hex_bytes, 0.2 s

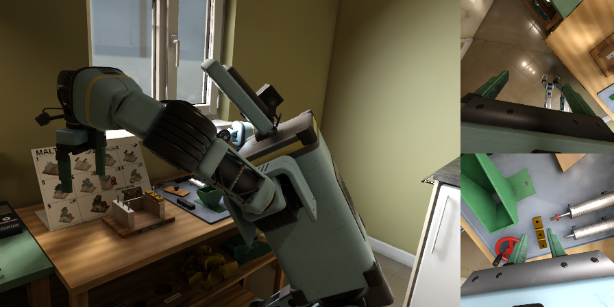R -18 537 1433, 0 100 -1, -63 1 78, 38. L -317 289 719, 0 100 0, 23 0 97, 110. Base. Camera 627, 2 28 96, 100 -7 0

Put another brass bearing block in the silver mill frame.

7FD801946800800800A7E800800800800800800000800800800
